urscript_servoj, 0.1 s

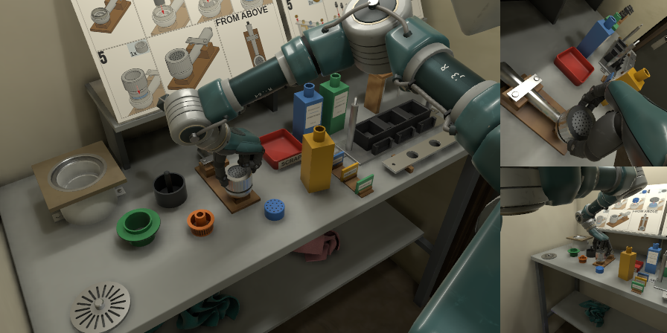R joints 99 26 -120 83 -97 98 -31, 576 -192 76, -1 0 -100, -9 -100 0, 53, tips 15 12 124, 24 80 125, 6 79 125, -10 43 56, -22 42 51. Torso joints 708. Camera 84 276 680, 53 -54 -66, -73 -68 -3
servoj([1.7346, 0.4623, -2.0938, 1.4436, -1.6924, 1.7105, -0.5378])
rq_move(115)
set_thumb([0.015, 0.012, 0.124])
set_index([0.024, 0.080, 0.125])
set_middle([0.006, 0.079, 0.125])
set_ring([-0.010, 0.043, 0.056])
set_little([-0.022, 0.042, 0.051])
set_torso([0.708])

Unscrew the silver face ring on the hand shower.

servoj([1.8116, 0.5676, -2.1663, 1.6868, -1.9203, 1.5070, -0.8275])
rq_move(154)
set_thumb([0.016, 0.039, 0.119])
set_index([0.023, 0.065, 0.123])
set_middle([0.006, 0.066, 0.122])
set_little([-0.021, 0.042, 0.051])
